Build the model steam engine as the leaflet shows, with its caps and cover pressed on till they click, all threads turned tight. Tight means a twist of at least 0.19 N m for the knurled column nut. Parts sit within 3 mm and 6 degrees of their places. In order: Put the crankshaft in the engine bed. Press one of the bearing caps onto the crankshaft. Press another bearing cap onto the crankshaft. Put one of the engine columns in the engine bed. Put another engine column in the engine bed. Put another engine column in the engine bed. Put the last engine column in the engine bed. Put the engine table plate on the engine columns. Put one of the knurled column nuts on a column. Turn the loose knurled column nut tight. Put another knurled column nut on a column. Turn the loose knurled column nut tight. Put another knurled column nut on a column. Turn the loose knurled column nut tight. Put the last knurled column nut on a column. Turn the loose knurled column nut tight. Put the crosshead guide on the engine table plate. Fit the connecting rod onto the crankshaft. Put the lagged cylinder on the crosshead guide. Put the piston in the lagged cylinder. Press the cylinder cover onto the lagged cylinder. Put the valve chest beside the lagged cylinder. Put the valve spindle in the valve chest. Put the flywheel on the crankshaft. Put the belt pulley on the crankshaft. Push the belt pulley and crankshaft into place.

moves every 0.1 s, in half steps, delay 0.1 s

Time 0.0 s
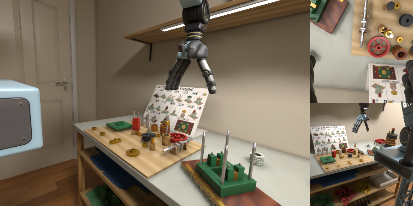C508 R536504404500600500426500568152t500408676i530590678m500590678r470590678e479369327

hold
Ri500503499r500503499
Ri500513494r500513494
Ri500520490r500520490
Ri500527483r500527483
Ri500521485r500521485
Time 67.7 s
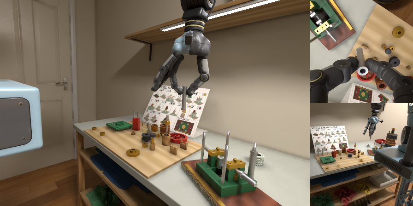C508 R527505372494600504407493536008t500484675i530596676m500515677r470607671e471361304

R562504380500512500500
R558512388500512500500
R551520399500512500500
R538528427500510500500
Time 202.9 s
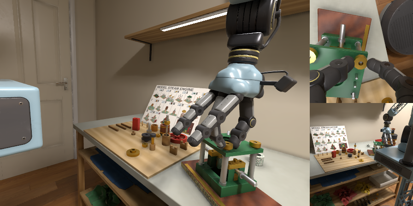C508 R545532336492600497408491461020t500477677i530627655m500520677r470626655e499377279

R500500500500530500500
R500500500500562500500
R500500500500588500500
R499500498500604500500
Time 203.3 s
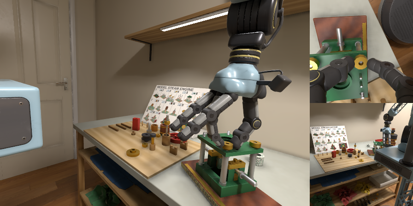C508 R545532336492600499401492490020t500477677i530627655m500520677r470626655e497376281

R499500498500610500500
R499500498501610502500
R499500498501608502500
R497500499500606500500
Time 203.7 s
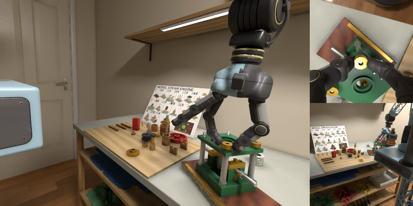C508 R545532336493600506425491565020t500477677i530627655m500520677r470626655e493372288

R498500501500604500500
R498500501500602500500
R498500501500598500500
R498500501500596500500
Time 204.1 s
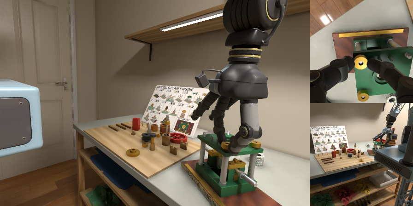C508 R545532336499600509492491599019t500477677i530627655m500519677r470626655e487368296

R498500501500596500500
R498500501500594500500
R498500501500592500500
R498500501500590500500
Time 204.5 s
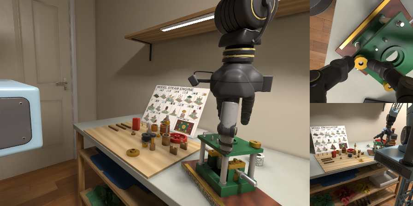C508 R545532335505600507559491580019t500477677i530627655m500520677r470626655e482366306

R499500503500588500500
R499500503498588501500
R499500503498588501500
R499500503498588501500
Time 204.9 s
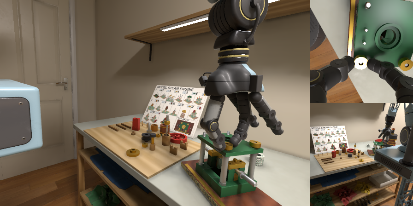C508 R545532335508600503596492526019t500477677i530627655m500520677r470626655e478366317

R499500503499590498500
R499500503499590498500
R501500502498586501500
R501502502498578501500
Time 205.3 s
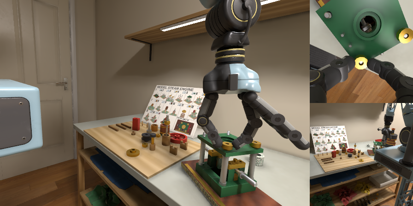C508 R545532335508600497591491461019t500477677i530627655m500520677r470626655e474367328

R501500502498554501500
R500500500500524500500
hold
hold
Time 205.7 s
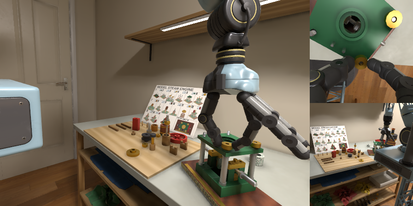C508 R545532335506600494574492433019t500477677i530627655m500520677r470626655e473368336

Rt500500499m500485494
R500498500m500495499
R500492500500488500500t500501500m500501500
R498486501500474500500t500501500
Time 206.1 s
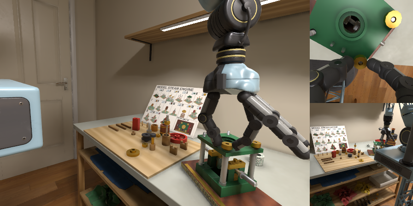C508 R545531335506600494575491434021t500475677i530627655m500520677r470626655e473368336

R498488501500454500500m500502500
R499494498500436500500t500499500m500502500
R501500497500422500500t500495499i500499501m500506500r500499501
R499500498500416500500
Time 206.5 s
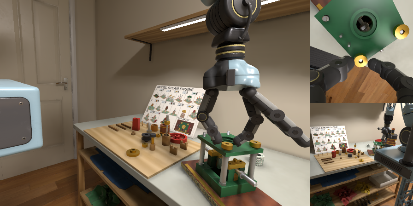C508 R545530336508600497594491467023t500476677i530627655m500522677r470626655e472366330

R500498500500414500500m500504501
R500498500500412500500i500499501r500499501
R501500497502412499500
R501500497503412501500
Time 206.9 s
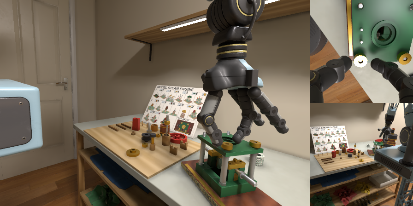C508 R545530336508600502594491532032t500471676i530626656m500527678r470625656e475365320

R500500500501412502500
R500500500500410500500t500501500
R500500500500410500500
R501498497500410500500
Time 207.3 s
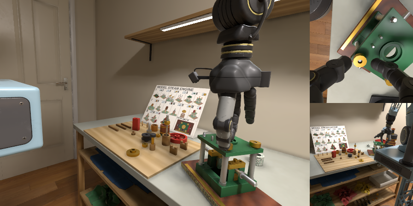C508 R545530336505600507555492583032t500471676i530625657m500527678r470625657e479365309

R502500499503406501500
R500500500501404502500
R502500499500404500500
R501500502500402500500
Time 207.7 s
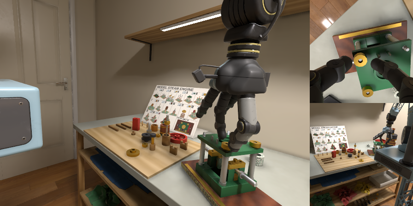C508 R545529336499600508487492599032t500472676i530625657m500527678r470625657e484367299

R500500500501400502500
R502500499501396502500
R500502500502394499500
R501500502502392499500
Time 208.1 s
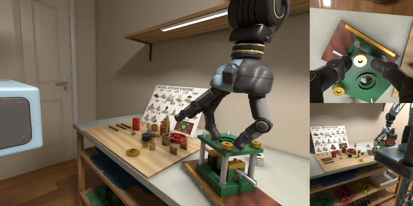C508 R545529336493600505422491562032t500472676i530625657m500527678r470625657e489370291

R500500500500392500500
R501500502500390500500
R500502500500398500500
R500500500500414500500e518516472
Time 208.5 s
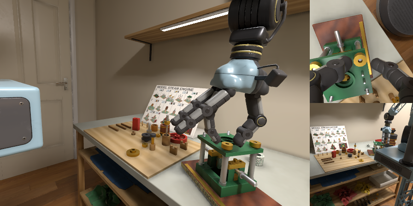C508 R545529336491600499401491486032t500472676i530625657m500527678r470625657e494374284

R500506500500442500500
R501514502500474500500
R499516503
hold
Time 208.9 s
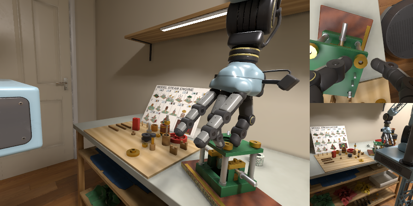C508 R545531336492600496413491452032t500472676i530625657m500527678r470625657e498377280

hold
hold
hold
Rt500506499i500501499m500484497r500501499
Rm500481495
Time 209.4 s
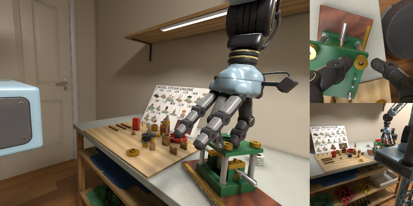C508 R545532336492600496412491453031t500472676i530625657m500527678r470625657e498377280

Rt500505500i500501499m500481494
Rm500479491
Rt500506500
Rt500508499
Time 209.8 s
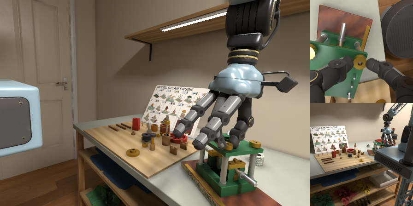C508 R544532336492600496412491453019t500475677i530625657m500517677r470626656e498377280

Rt500510497
Rt500512496
Rt500513494
hold
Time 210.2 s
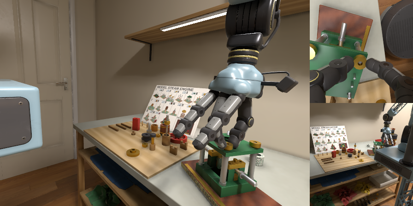C508 R545532336492600496412491453018t500476677i530625657m500517677r470626656e498377280

hold
hold
R502500499500530500500
R502500499500564500500
R502500499499590498500
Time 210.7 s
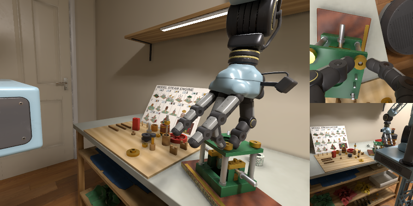C508 R545532336491600497406491467018t500476676i530625657m500518677r470626656e498377281

R500500500499606498500
R502498499500614500500
R502498499500614500500
R499498498500612500500
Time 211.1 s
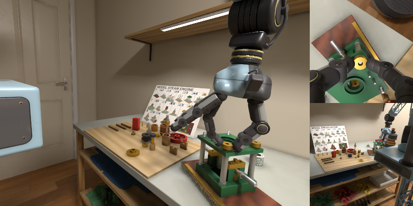C508 R545532336492600504410491542018t500476676i530625657m500518677r470626656e494373287

R499498498500610500500
R499498498500606500500
R499500498500602500500
R499500498499600498500
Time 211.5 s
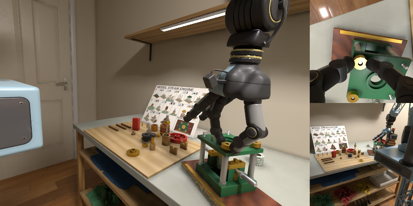C508 R545532336497600509469491595018t500476676i530625657m500518677r470626656e489369295

R497498499499600498500
R497498499500598500500
R497500499498596501500
R497500499498594501500
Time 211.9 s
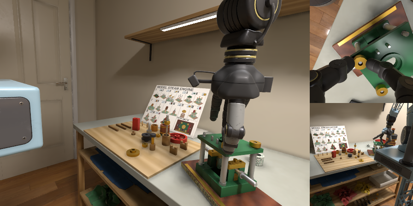C508 R545532336504600509541491591018t500477675i530625657m500518677r470626656e484367304

R498500501498592501500
R497498499500590500500
R498498501500590500500
R496498501498590501500
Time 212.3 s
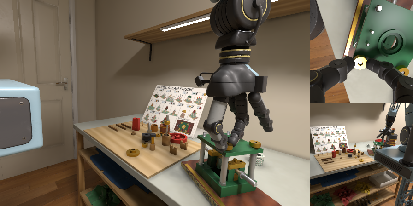C508 R545532336508600505589491544018t500477675i530625657m500518677r470626656e479366314

R498498501498590501500
R498498501498590501500
R498498501498590501500
R498500501498586501500
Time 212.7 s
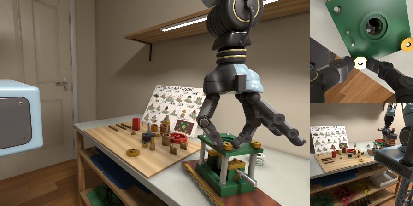C508 R545532335508600499597491478018t500477675i530625657m500518677r470626656e475366326

R498500501498580501500
R498500501500558500500
R499500503500526500500
hold
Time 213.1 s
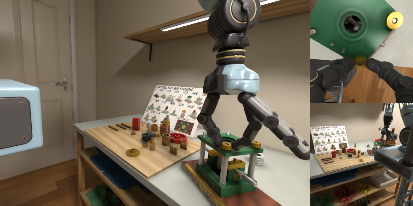C508 R545532335507600495574491434018t500477675i530625657m500518677r470626656e473369337

R498500501498500501500
hold
hold
hold
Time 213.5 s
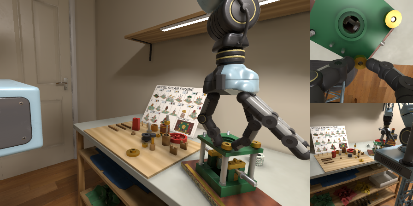C508 R545532335507600494574491433018t500477675i530625657m500518677r470626656e473369338

Rt500501500i500501499m500490496
R498498501500498500500t500501500i500501500m500499500
R498490501500488500500t500499500m500501500
R498484501501474502500
R500486500501454502500t500499500m500500499
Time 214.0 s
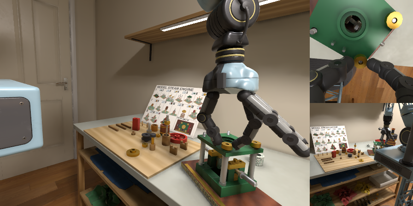C508 R545531336507600494578491438020t500476676i530625656m500519677r470626656e472368337

R501496497500436500500t500497500m500505500
R500500500502422499500t500497500i500499500m500506501r500499501
R497500499502414499500t500497500m500506501
R499498498500412500500
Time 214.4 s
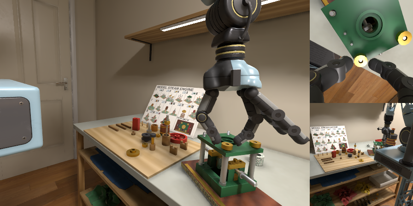C508 R545530336509600498598491483027t500473676i530624657m500523677r470626656e473366329

R502498499500410500500i500501500
R502500499500410500500
R501500497501410502500
R500500500501410502500
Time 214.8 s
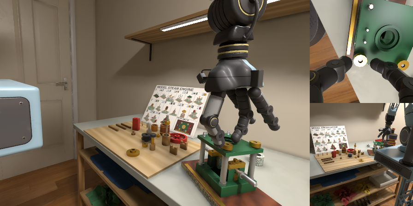C508 R545530336508600503587491548030t500472676i530625656m500525678r470625657e476365318

R500500500503410501500
R499500498503410501500
R501498497500410500500
R502500499500408500500
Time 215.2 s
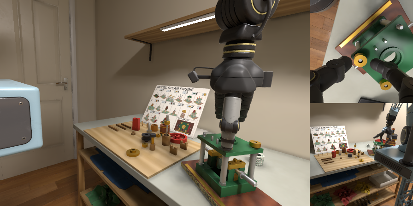C508 R545529336503600508538492592030t500472676i530625657m500526678r470625657e480365307

R501500502500406500500
R502500499503404501500
R500500500501400502500
R500500500500396500500
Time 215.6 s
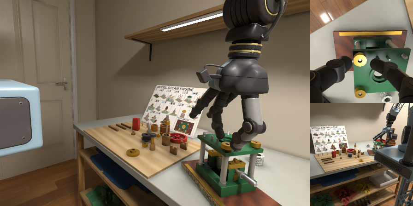C508 R545529336497600508468491594031t500472676i530625657m500526678r470625657e485367298

R501500502500392500500
R500500500500392500500
R502502499500392500500
R501502502500392500500
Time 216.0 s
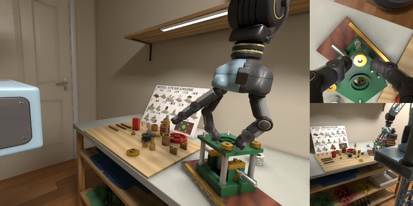C508 R545529336492600504410492543031t500472676i530625657m500526678r470625657e490370290

R501500502500396500500
R500500500500410500500
R500502500500428500500
R498510501500458500500
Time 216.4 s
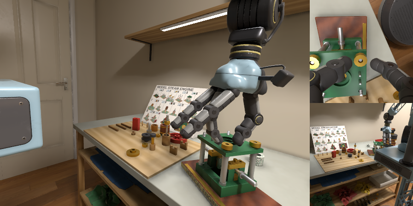C508 R545530336492600498404492472031t500472676i530625657m500526678r470625657e494374284

R498518501500486500500
R500514500
hold
hold
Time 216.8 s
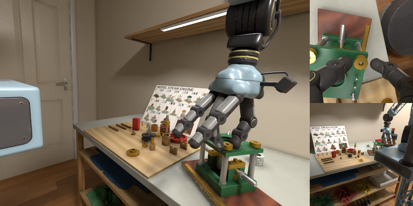C508 R545532336492600497409492461030t500472676i530625657m500526678r470625657e497376283

Rt500505500i500501498m500489500r500501499
Rt500506500m500482495
Rt500510500m500481494
Rt500511500m500479491
Rt500513499i500501500
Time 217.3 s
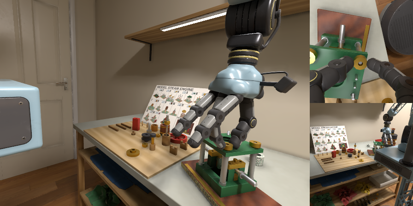C508 R545532336492600497408492461021t500475676i530625656m500519677r470626656e497376283

Rt500513497
Rt500514495
Rt500514493
Rt500514491
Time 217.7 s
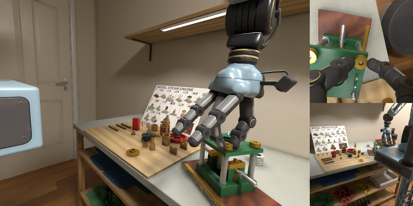C508 R545532336493600497408492461019t500477678i530627655m500519677r470626656e497375283

R498502501t500514490
hold
hold
R500498500500530500500
